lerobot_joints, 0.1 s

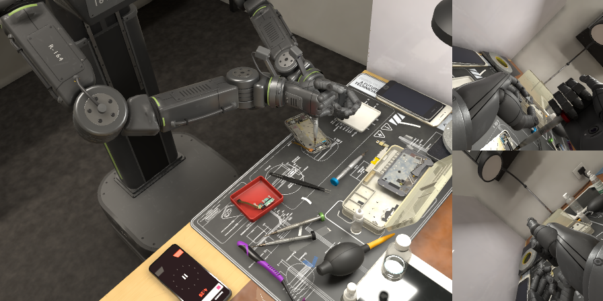R joints 50 7 -88 80 130 47 14, 561 171 160, 40 92 1, 92 -40 0, 0, tips 46 84 65, 19 39 47, 4 38 45, -11 35 39, -24 35 52. L joints 4 29 -29 93 89 15 29, 565 157 86, 64 -77 0, -77 -64 0, 13, tips 14 -22 91, 14 -57 92, 5 -37 62, -9 -34 56, -18 -32 50. Torso joints 703. Base. Camera 937 -415 763, -53 39 -75, 69 72 -11
{"right_j1.pos": 49.6, "right_j2.pos": 7.4, "right_j3.pos": -87.9, "right_j4.pos": 80.0, "right_j5.pos": 130.5, "right_j6.pos": 46.9, "right_j7.pos": 14.3, "right_grip.pos": 0, "right_thumb_x.pos": 45.6, "right_thumb_y.pos": 83.6, "right_thumb_z.pos": 64.9, "right_index_x.pos": 19.4, "right_index_y.pos": 39.1, "right_index_z.pos": 47.4, "right_middle_x.pos": 4.0, "right_middle_y.pos": 37.8, "right_middle_z.pos": 45.2, "right_ring_x.pos": -10.9, "right_ring_y.pos": 35.3, "right_ring_z.pos": 39.2, "right_little_x.pos": -23.7, "right_little_y.pos": 35.2, "right_little_z.pos": 52.2, "left_j1.pos": 4.2, "left_j2.pos": 28.8, "left_j3.pos": -29.0, "left_j4.pos": 92.7, "left_j5.pos": 88.9, "left_j6.pos": 15.4, "left_j7.pos": 29.2, "left_grip.pos": 16, "left_thumb_x.pos": 14.1, "left_thumb_y.pos": -21.6, "left_thumb_z.pos": 90.9, "left_index_x.pos": 14.2, "left_index_y.pos": -56.8, "left_index_z.pos": 91.8, "left_middle_x.pos": 5.3, "left_middle_y.pos": -36.8, "left_middle_z.pos": 61.9, "left_ring_x.pos": -8.7, "left_ring_y.pos": -33.6, "left_ring_z.pos": 55.7, "left_little_x.pos": -18.2, "left_little_y.pos": -32.4, "left_little_z.pos": 50.1, "t1.pos": 703.5, "forward.pos": 0.0, "left.pos": 0.0, "turn_left.pos": 0.0}

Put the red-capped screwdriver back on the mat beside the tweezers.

{"right_j1.pos": 49.6, "right_j2.pos": 7.4, "right_j3.pos": -87.9, "right_j4.pos": 80.0, "right_j5.pos": 130.5, "right_j6.pos": 46.9, "right_j7.pos": 14.3, "right_grip.pos": 0, "right_thumb_x.pos": 46.3, "right_thumb_y.pos": 83.8, "right_thumb_z.pos": 65.5, "right_index_x.pos": 19.5, "right_index_y.pos": 40.7, "right_index_z.pos": 46.5, "right_middle_x.pos": 4.1, "right_middle_y.pos": 39.6, "right_middle_z.pos": 44.2, "right_ring_x.pos": -11.0, "right_ring_y.pos": 36.6, "right_ring_z.pos": 38.6, "right_little_x.pos": -24.5, "right_little_y.pos": 36.5, "right_little_z.pos": 51.6, "left_j1.pos": -2.7, "left_j2.pos": 23.0, "left_j3.pos": -26.0, "left_j4.pos": 98.8, "left_j5.pos": 97.9, "left_j6.pos": 20.5, "left_j7.pos": 11.9, "left_grip.pos": 16, "left_thumb_x.pos": 14.8, "left_thumb_y.pos": -21.1, "left_thumb_z.pos": 91.3, "left_index_x.pos": 14.8, "left_index_y.pos": -56.6, "left_index_z.pos": 91.9, "left_middle_x.pos": 5.2, "left_middle_y.pos": -36.8, "left_middle_z.pos": 62.0, "left_ring_x.pos": -8.8, "left_ring_y.pos": -33.5, "left_ring_z.pos": 55.8, "left_little_x.pos": -17.9, "left_little_y.pos": -32.5, "left_little_z.pos": 50.1, "t1.pos": 703.5, "forward.pos": 0.1, "left.pos": 0.0, "turn_left.pos": 0.0}
